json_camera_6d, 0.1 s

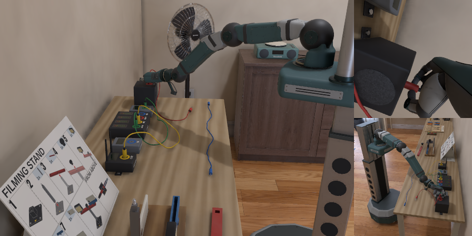R -147 -197 1996, -22 -1 98, -97 -5 -22, 5, tips 16 33 106, 18 60 108, 7 45 62. Base. Camera 698, 1 -93 -38
{"arm": {"position": [-0.147, -0.197, 1.996], "rotation": [-0.050, 0.999, -0.003, -0.974, -0.049, -0.222], "gripper": 0.005, "thumb": [0.016, 0.033, 0.106], "index": [0.018, 0.060, 0.108], "middle": [0.007, 0.045, 0.062]}, "base": [0.000, 0.000, 0.000]}

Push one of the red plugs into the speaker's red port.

{"arm": {"position": [-0.143, -0.199, 1.985], "rotation": [-0.047, 0.999, -0.004, -0.972, -0.046, -0.229], "gripper": 0.016, "thumb": [0.016, 0.024, 0.107], "index": [0.017, 0.068, 0.107], "middle": [0.007, 0.044, 0.068]}, "base": [0.000, 0.000, 0.000]}
